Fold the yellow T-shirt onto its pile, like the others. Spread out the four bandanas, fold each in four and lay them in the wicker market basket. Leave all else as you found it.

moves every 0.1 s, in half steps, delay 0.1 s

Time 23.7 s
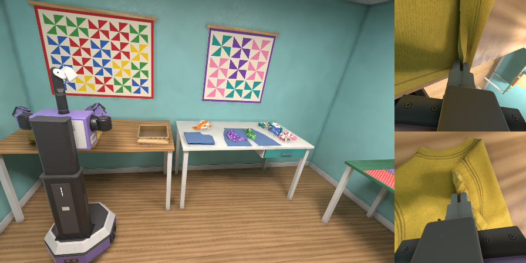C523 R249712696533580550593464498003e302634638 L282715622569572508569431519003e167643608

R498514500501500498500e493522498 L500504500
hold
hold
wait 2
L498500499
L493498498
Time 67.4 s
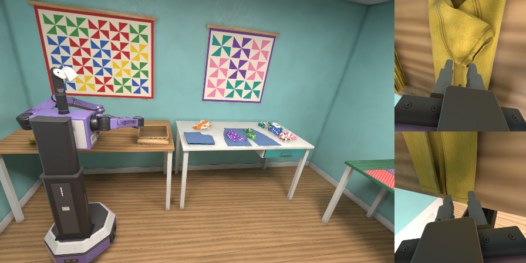C523 R283701632462592488587540530030e387648632 L259697684462593499593538504030e225617628

R535482541514472482500 L459484494498460484500
R530482546516470490500 L459486494500458485500
R527482549516470492500 L455486495500458485500
R524484556517468494500e500496500 L452488498500458485500
R521484559515468494503 L450488498498458486503
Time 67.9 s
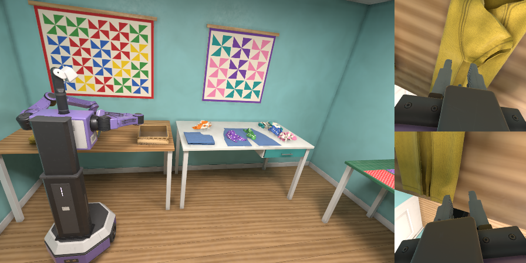C523 R290697642473596492580527553030e387644633 L250694683476596489590527533030e212616628

R520484563515468494500 L449490501498458486500
R518484563517468494500 L451490500498458486500
R515486566517468494500 L451490502500458485500
R511486567517468494500 L453490504500458485500
R509488568517468494500e481500513 L458492505500458485500
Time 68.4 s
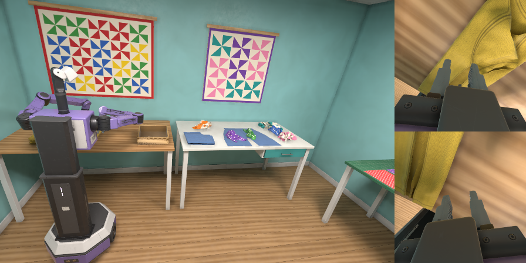C523 R294694655478598497567517572033e387643634 L240692683489598484579518558033e201616626

R507490568517468494500e481504513 L463494507498460486503
R503492567517470494503e481508513 L469494510499460488500
R499494568517470494500 L476496512501458487500
R496496565516468496500 L485498514501458487500
R489498563512466499500 L493498514501458487500
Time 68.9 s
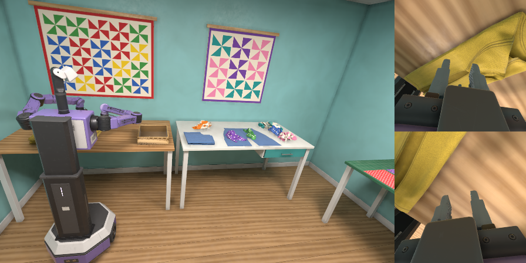C523 R294692670483598504548505587036e382643637 L233690685505598483558511581036e192618623

R482498560509466502500 L498500517503458489500
R475500558505466503500e462516520 L501500518504458491500
R467500556503464505500e456520522 L501504518504456493500
R458502556501464506500e448518523 L501504520504456493500
R452504555502464508500e444518523 L503506522504456493500
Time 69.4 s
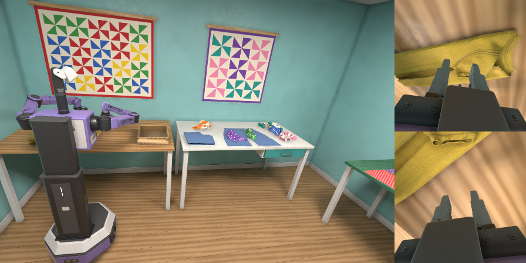C523 R289692683480598504523501597036e375645641 L232691689517598489530506595036e187621621

R446504555502464508500 L506506523504458493500
R439506553502464508500 L508510523504458493500
R435506554501464506500 L508510523504458493500
R438506547501468506500 L510510522504462493500
R444504541501472506500 L509508520505466495500
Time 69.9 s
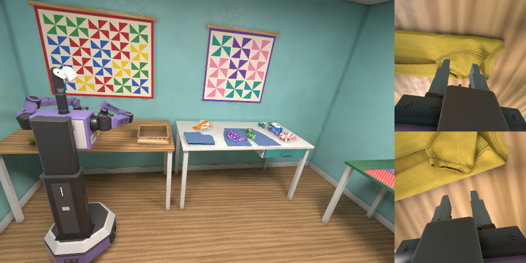C523 R277693695475597497495501600036e360648646 L234692694525597499497502600036e184624620

R456504532503478505500e440510507 L510508514503474495500
R467504523503484503500 L509504510503482497500
L506502507501490498500
R491500504
hold
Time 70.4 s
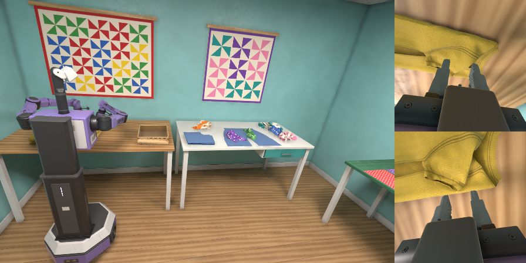C523 R269694701473596495481500598036e347649648 L235694697527596505481500598036e184625620

hold
hold
B501500500
R500500500 B509500500
B523500500
B533500499
